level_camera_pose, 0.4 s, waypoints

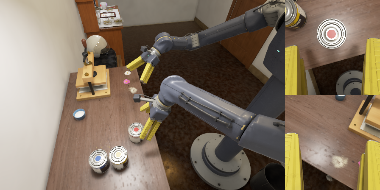R -48 538 661, -67 57 -47, -58 0 82, 110. L 1 571 369, -44 90 0, 0 0 100, 110. Camera 684, -1 72 69, 100 1 0
R488635415433557453442500582110 L500643342456590500500500600110

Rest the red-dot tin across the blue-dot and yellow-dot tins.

L496651342456590500501501600110
